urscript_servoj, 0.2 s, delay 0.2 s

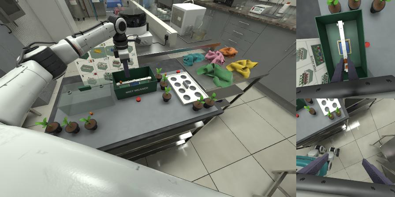R joints 16 135 17 108 -36 103 -155, 273 -346 434, 0 0 -100, 0 -100 0, 128. L joints 82 34 -72 62 78 -99 -31, 591 285 137, 0 0 -100, -84 -54 0, 13. Torso joints 365. Base. Head 16 52. Camera 143 21 527, 60 17 -78, 28 -96 0
servoj([0.2814, 2.3478, 0.2948, 1.8864, -0.6333, 1.8053, -2.6998]) # right
rq_move(0) # right
servoj([1.4255, 0.5936, -1.2583, 1.0865, 1.3528, -1.7192, -0.5374]) # left
rq_move(229) # left
set_torso([0.365])
set_base([0.000, 0.000, 0.0000])
set_head([0.2800, 0.8992])

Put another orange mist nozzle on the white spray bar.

servoj([0.2797, 2.3482, 0.2955, 1.8854, -0.6323, 1.8052, -2.6999]) # right
servoj([1.4001, 0.5987, -1.2592, 1.0883, 1.3432, -1.6920, -0.5427]) # left
rq_move(255) # left
set_base([0.000, 0.000, -0.0003])
set_head([0.2771, 0.8981])
